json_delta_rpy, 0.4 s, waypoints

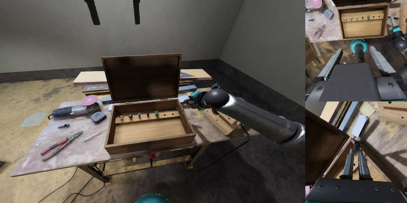R 473 -273 947, 71 -3 -71, -62 -52 -59, 11. L 401 19 1317, 0 0 -100, 0 -100 0, 80. Camera 92 -13 1334, 73 -12 -68, -16 -99 0

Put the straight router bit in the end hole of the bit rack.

{"right": {"position": {"x": 16.7, "y": 33.1, "z": -11.7}, "rotation": {"roll": -25.0, "pitch": 6.7, "yaw": 24.9}, "grip": 0.00}, "left": {"position": {"x": -0.2, "y": -0.1, "z": 0.1}}}
